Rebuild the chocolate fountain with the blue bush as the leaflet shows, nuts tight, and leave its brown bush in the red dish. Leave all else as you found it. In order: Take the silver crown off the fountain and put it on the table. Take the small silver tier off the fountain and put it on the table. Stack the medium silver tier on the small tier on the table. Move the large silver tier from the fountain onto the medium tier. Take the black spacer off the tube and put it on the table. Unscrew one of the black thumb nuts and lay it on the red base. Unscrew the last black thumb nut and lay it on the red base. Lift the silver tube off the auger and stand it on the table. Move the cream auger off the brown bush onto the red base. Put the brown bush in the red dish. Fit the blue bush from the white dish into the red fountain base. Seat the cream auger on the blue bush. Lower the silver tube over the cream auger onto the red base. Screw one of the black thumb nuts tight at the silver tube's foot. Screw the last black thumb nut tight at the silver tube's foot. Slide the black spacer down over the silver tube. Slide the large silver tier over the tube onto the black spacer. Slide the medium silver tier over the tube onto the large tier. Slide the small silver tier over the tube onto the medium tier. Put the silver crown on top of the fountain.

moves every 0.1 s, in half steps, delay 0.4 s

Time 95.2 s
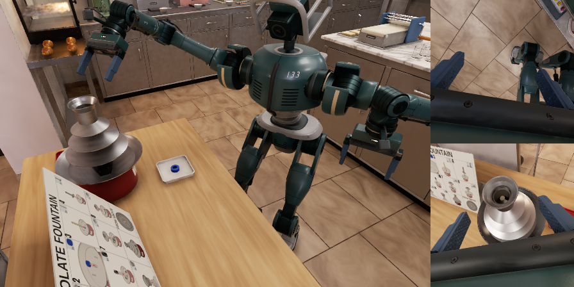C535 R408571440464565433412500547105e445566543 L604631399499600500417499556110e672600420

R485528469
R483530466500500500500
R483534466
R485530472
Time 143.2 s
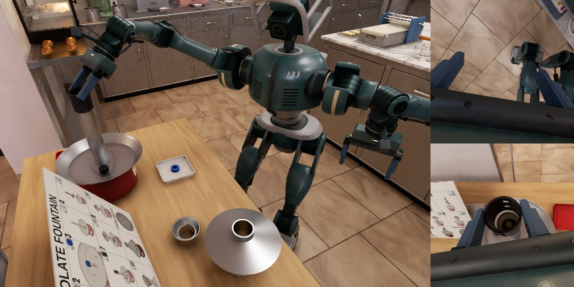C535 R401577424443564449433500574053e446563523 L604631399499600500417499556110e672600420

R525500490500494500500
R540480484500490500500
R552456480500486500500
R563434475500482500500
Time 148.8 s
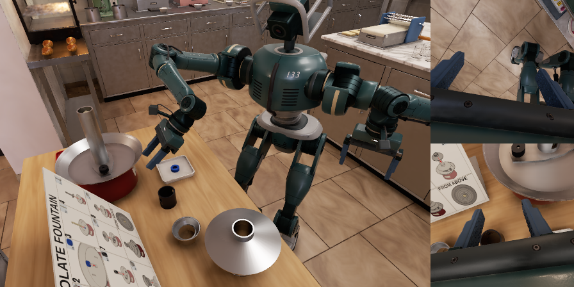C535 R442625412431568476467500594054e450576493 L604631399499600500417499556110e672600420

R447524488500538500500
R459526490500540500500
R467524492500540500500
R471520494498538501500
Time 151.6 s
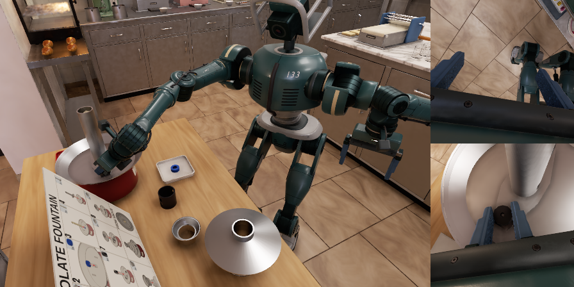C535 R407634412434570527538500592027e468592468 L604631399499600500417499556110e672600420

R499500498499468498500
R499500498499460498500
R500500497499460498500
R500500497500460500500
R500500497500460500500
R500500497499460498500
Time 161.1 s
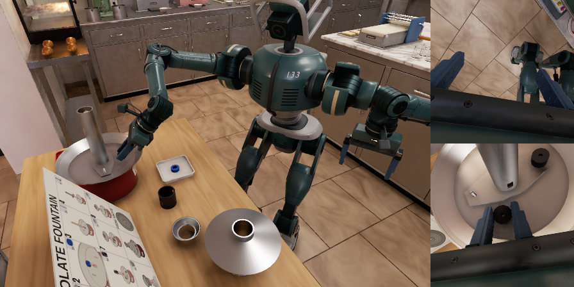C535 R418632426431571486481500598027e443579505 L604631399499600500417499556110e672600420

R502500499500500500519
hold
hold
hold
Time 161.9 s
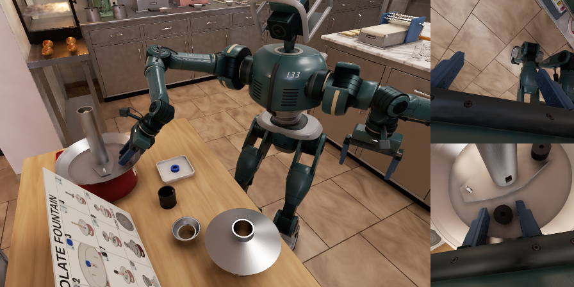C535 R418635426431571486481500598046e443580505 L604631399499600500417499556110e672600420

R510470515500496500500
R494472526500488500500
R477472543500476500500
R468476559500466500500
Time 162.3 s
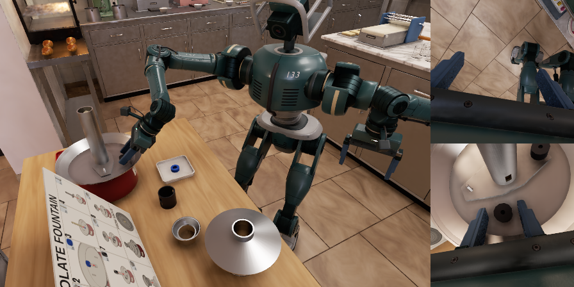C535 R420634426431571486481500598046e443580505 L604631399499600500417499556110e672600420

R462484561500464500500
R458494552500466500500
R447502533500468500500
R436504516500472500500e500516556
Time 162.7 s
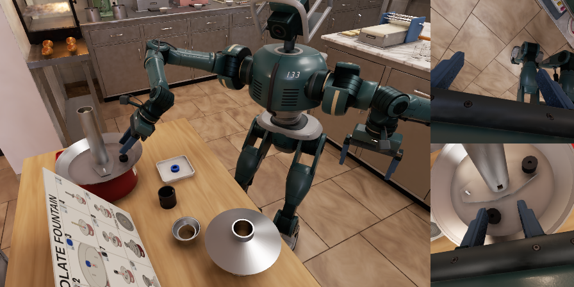C535 R418628433433571478469500595046e441578515 L604631399499600500417499556110e672600420

R439504507500480500500
R450500506500486500500
R473500504
hold
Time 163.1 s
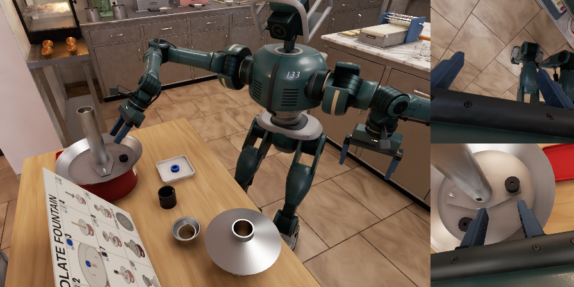C535 R408627442440571462446500584046e439583537 L604631399499600500417499556110e672600420

hold
R500500500
R499502498
R493510493
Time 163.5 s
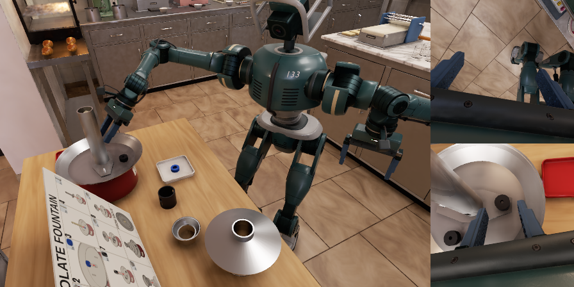C535 R399627443444571457439500579046e439584541 L604631399499600500417499556110e672600420

R485518489
R480526485
R478528483
R482524486
R487516489
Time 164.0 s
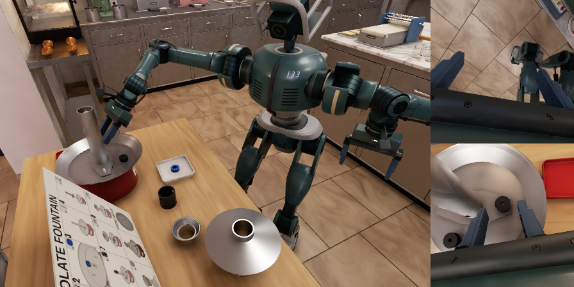C535 R398628443444571457439500580046e439584540 L604631399499600500417499556110e672600420

R494508495
hold
hold
R500500500500500500490
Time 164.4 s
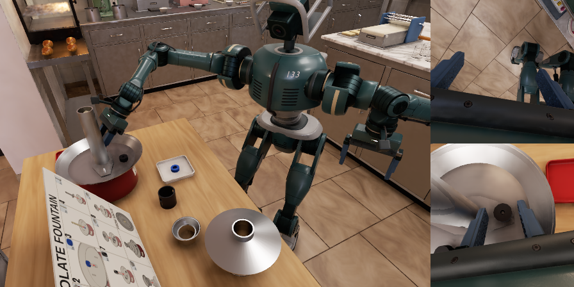C535 R394633439444571457439500580046e438586536 L604631399499600500417499556110e672600420

hold
hold
hold
R500500500500500500464
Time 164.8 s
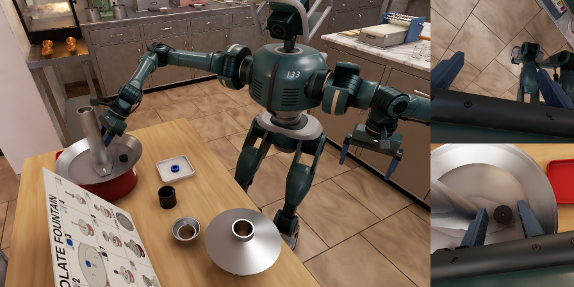C535 R393634439444571457439500580046e438586535 L604631399499600500417499556110e672600420

hold
hold
hold
hold
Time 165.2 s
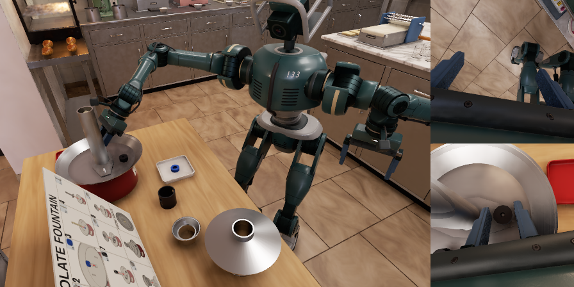C535 R393634439444571457439500580031e438586535 L604631399499600500417499556110e672600420

hold
R502500499500484500500
R500500497500468500500
R502500496500460500500
R502500499500460500500
R502500499500460500500
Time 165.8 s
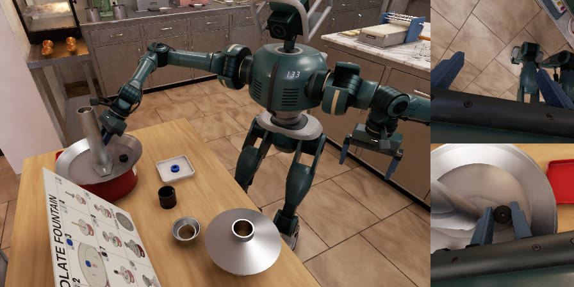C535 R393634439444571457439500579026e438586535 L604631399499600500417499556110e672600420

R502500499500460500500
R503500498500460500500
R502500499498464501500
R502500499498478501500
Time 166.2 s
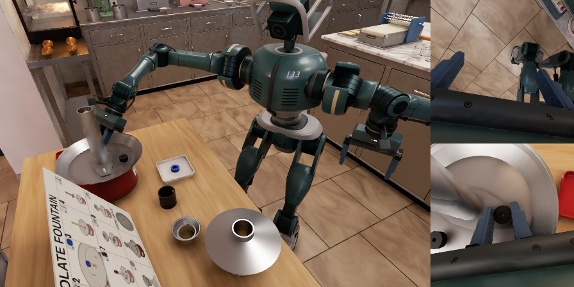C535 R394634438457571444421500561026e438588541 L604631399499600500417499556110e672600420

hold
R500500500500498500500
hold
hold
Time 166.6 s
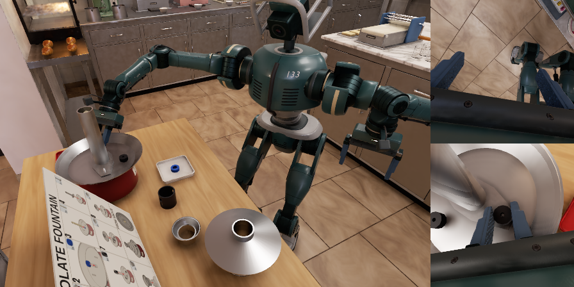C535 R394634438476571434406500534026e438590543 L604631399499600500417499556110e672600420

R500500500500500500510
R500500500500500500503e500490497
Re500490497
R496498501500502500500
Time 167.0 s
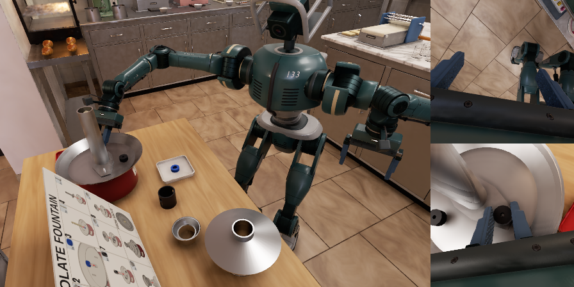C535 R394634438477571433405500533026e438591543 L604631399499600500417499556110e672600420

R495500506500504500500
R501500522500506500500
R509500537500506500500
R516500530500506500500
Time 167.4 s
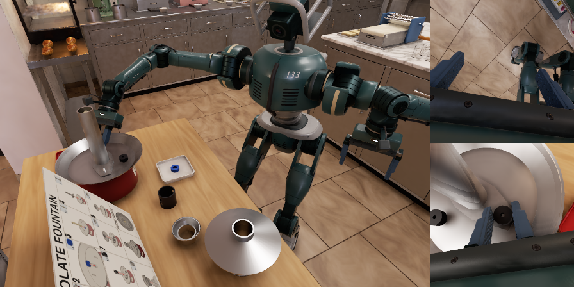C535 R394634438477570433405500533029e438589543 L604631399499600500417499556110e672600420

R516500501500506500500
R495502455502506499500
R472502426502506499500
R471506442502504499500
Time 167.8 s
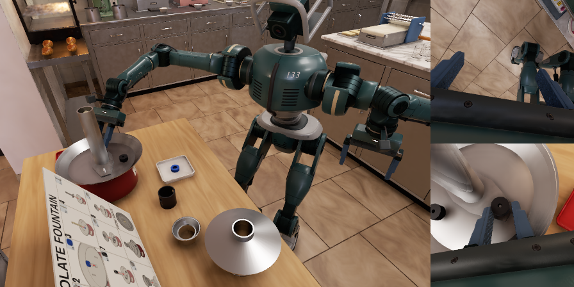C535 R396634443474570434407500536029e439590547 L604631399499600500417499556110e672600420

R480504485500504500500
R504498547498504501500
R528498578498504501500
R533500560500506500500
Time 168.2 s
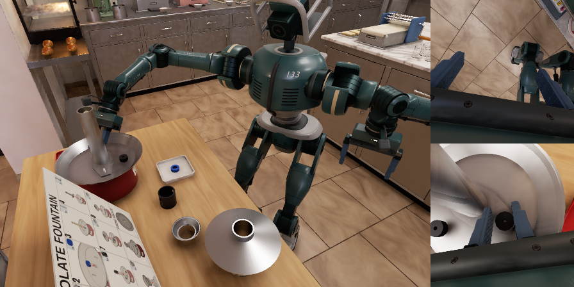C535 R393634434471571436409500540029e438588540 L604631399499600500417499556110e672600420

R520502515500506500500
R493502456502506499500
R467502423502506499500e488476410
R466504441502504499500
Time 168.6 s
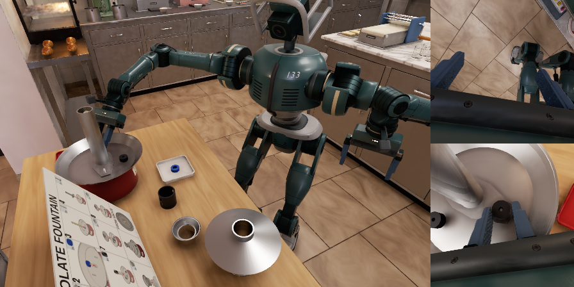C535 R396634442469570436410500543029e439590545 L604631399499600500417499556110e672600420

R479500488500504500500
R507498544498506501500
R535498573498506501500
R538502557500506500500
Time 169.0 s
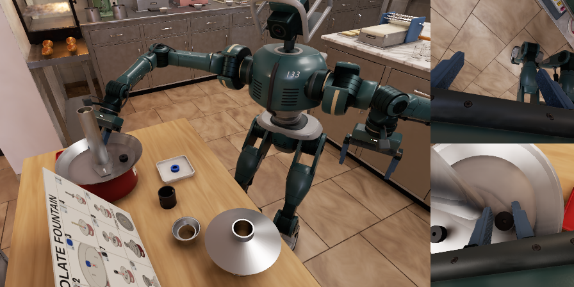C535 R392634434467571438412500547029e438588540 L603630399499600500417500556110e672600420

R523502511500504500500
R490502455502504499500
R461502427502506499500
R461498445500504500500
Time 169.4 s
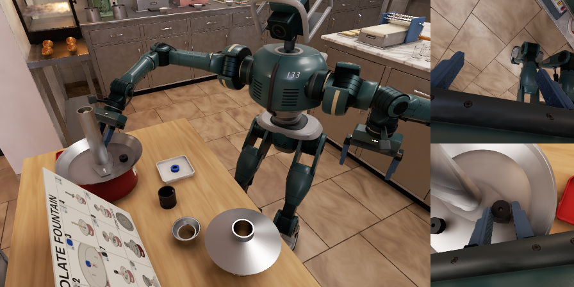C535 R396634442464570439414500551029e439589545 L604631399499600500417499556110e672600420

R477500489500504500500
R510498545498504501500
R541498572498504501500e511508581
R541500554500506500500e510502559
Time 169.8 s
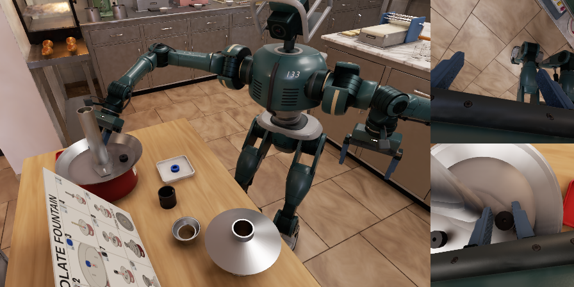C535 R392634434462571441416500554029e438588539 L603631399499600500417499556110e672600420

R521500509500508500500
R487502458502506499500
R457502430502504499500
R456500448500504500500
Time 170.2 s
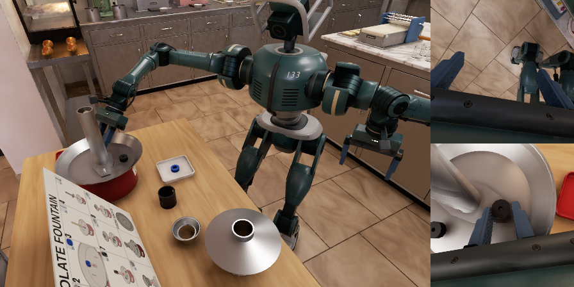C535 R396634442460570441417500556029e439588544 L604631399499600500417499556110e672600420

R476500490498504501500
R513498542498504501500
R546498568500506500500
R546502551
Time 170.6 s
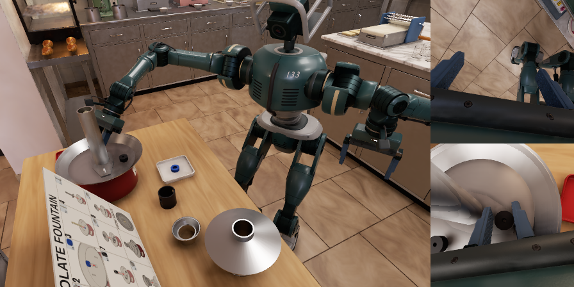C535 R391634435458571444420500560029e438586538 L603630399499600500417499556110e672600420

R523500508500506500500
R483502458500506500500e494484450
R451502434500506500500e493478417
R452500453500504500500
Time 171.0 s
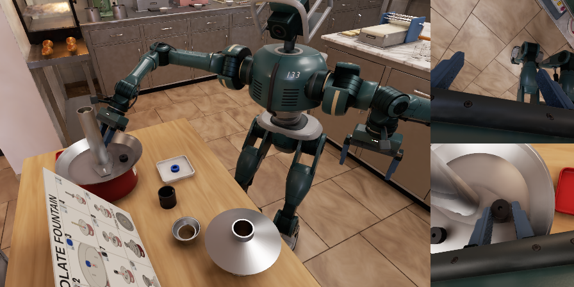C535 R395634441456571445422500563030e439588543 L604631399499600500417499556110e672600420

R477500492500502500500
R517498542500504500500
R551498565500506500500
R548502547500506500500
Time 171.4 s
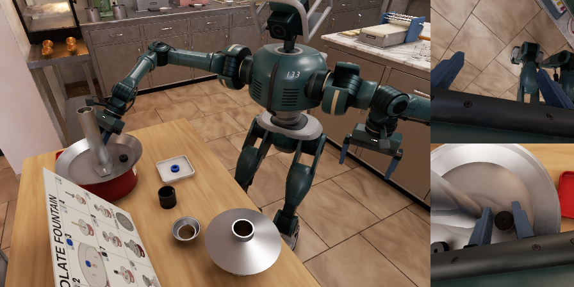C535 R391634435453571447425500567029e438586537 L604631399499600500417499556110e672600420

R523502505500506500500
R480502458500506500500
R446502438500506500500
R450502457500504500500
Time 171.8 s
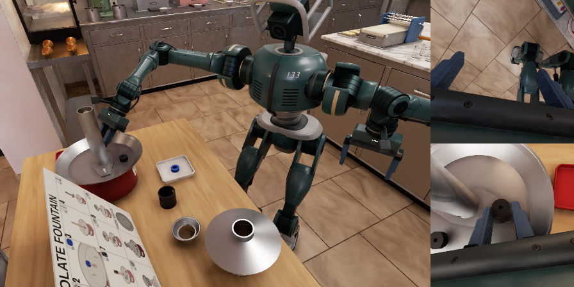C535 R396634442451571449428500569029e439586541 L604631399499600500417499556110e672600420

R474500494500504500500e500492483
R504498527500504500500
R526496533500504500505
R525500521500506500500
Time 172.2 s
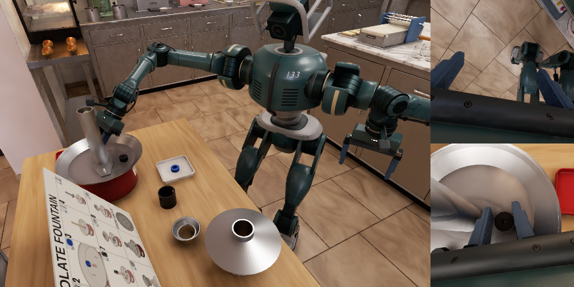C535 R392634437449571451431500572030e438586535 L604630399499600500417499556110e672600420

R514496502500506500500
hold
hold
hold
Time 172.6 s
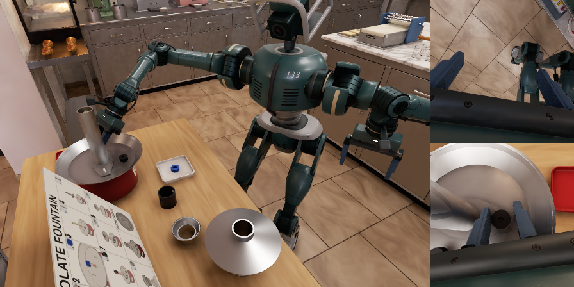C535 R392634439447571453433500574034e438585537 L604631399499600500417499556110e672600420

R500500500500500500490
hold
hold
hold
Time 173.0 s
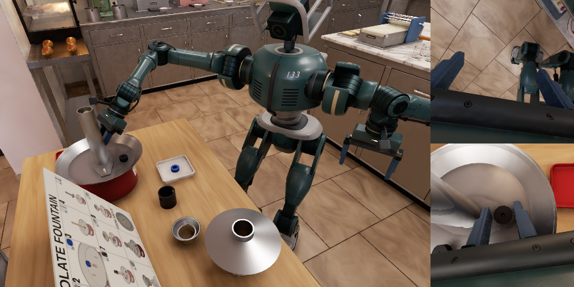C535 R393633439446571454434500576034e438585537 L604631399499600500417499556110e672600420

hold
hold
R500492500
R500484500
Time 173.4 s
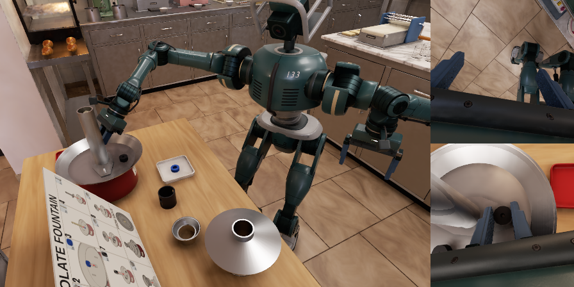C535 R393633439446571454435500576026e438585537 L604631399499600500417499556110e672600420

R500478500
R500478500
R500486500
hold
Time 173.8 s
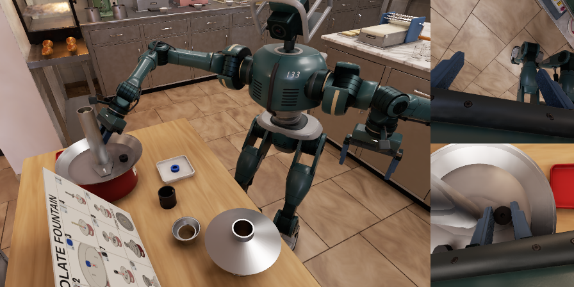C535 R393633439446571454434500576026e438585537 L604631399499600500417499556110e672600420

hold
R520502508
R543502516
R554500518
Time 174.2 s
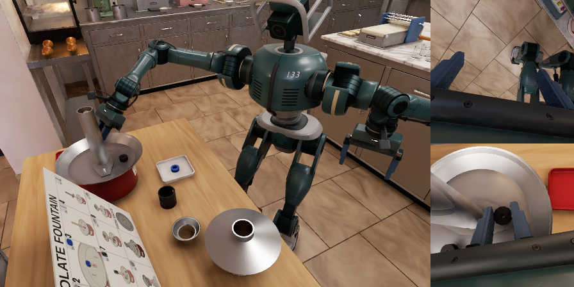C535 R393629439446571454435500576026e439584537 L604631399499600500417499556110e672600420

R555502512
R554508496
R548514481e499492481
R535518480e499488478
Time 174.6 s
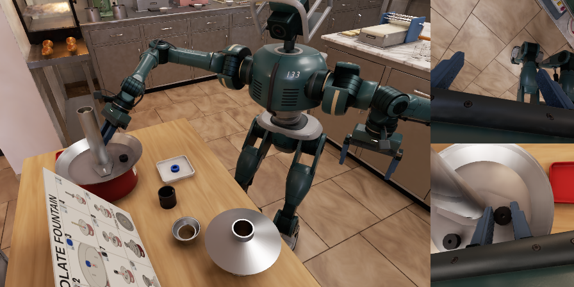C535 R398629440446571454434500576026e439584539 L604631399499600500417499556110e672600420

R522520489e500494486
R510520497e498504494
R504520499
R500512500
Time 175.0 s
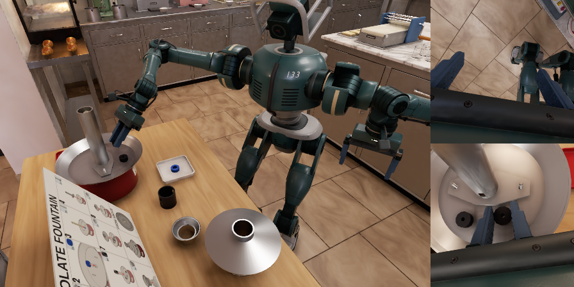C535 R410631439446571454434500575026e439584540 L604631399499600500417499556110e672600420

hold
hold
hold
R499500498500500500520
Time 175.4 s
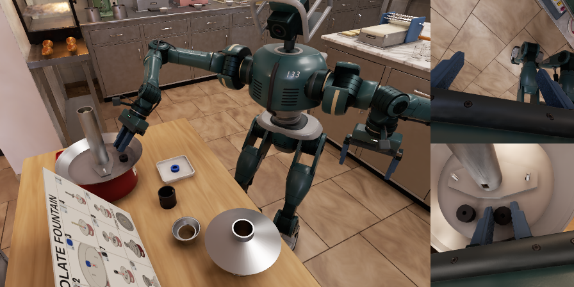C535 R412635438446571454435500576026e439584538 L604631399499600500417499556110e672600420

hold
R500500500
hold
hold
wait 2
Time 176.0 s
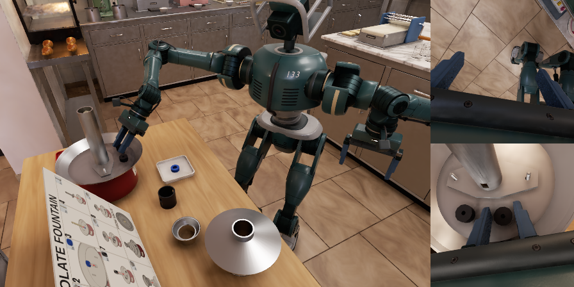C535 R412635438446571454435500576038e438584537 L604631399499600500417499556110e672600420

hold
R507490507
R514478512
R513470508498506501500
R508466497497512502512
R500458483496518505500
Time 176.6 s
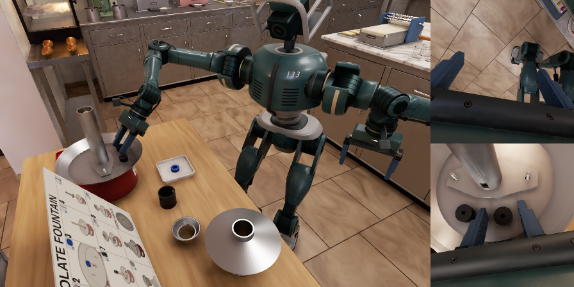C535 R412635438446571454435500576046e438584538 L604631399499600500417499556110e672600420

R496452473496522508520
R494450470496522508500e506468449
R494452470496520505505e509468450
R493458473498518504500e509472454
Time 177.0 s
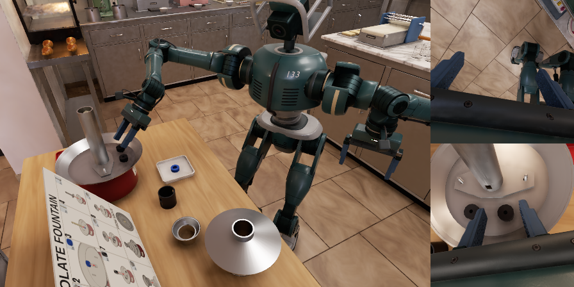C535 R414629439443569456439500579055e439583538 L604631399499600500417499556110e672600420

R494468477500514503500
R498480487500508503500
R499492496
hold
